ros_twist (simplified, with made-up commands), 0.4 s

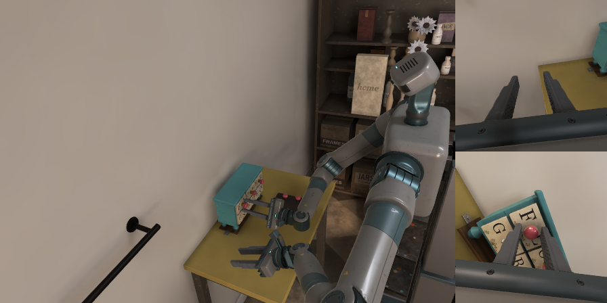R 656 94 149, 100 1 0, 0 -52 85, 37. L 512 429 231, 90 0 -43, 0 -100 0, 48. Base. Camera 54 1116 1199, 46 -71 -53, -87 -48 -11

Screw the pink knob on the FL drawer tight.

right_twist: {linear: {x: 0.002, y: 0.001, z: 0.001}, angular: {x: 0.94, y: 0.05, z: 0.00}}
right_gripper: {position: 0.018}
left_twist: {linear: {x: 0.000, y: 0.000, z: 0.000}, angular: {x: 0.00, y: 0.00, z: 0.00}}
left_gripper: {position: 0.048}
cmd_vel: {linear: {x: 0.000, y: 0.000}, angular: {z: 0.000}}
